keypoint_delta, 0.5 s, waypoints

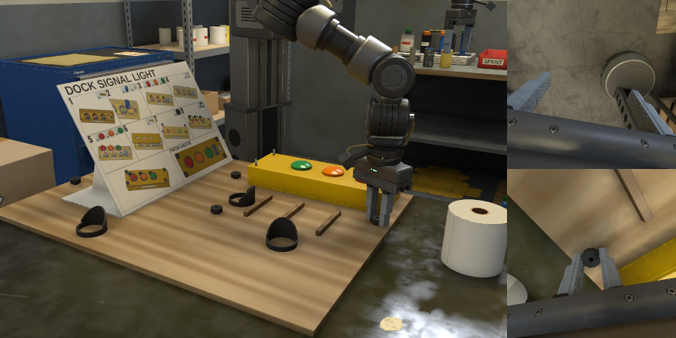R 251 432 890, 0 100 0, -57 0 82, 23. L 653 175 1600, 0 100 0, -75 0 -66, 110. Base. Camera 458, 0 34 94, 100 0 0

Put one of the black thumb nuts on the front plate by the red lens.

R499498500495501508506501491 L500500500
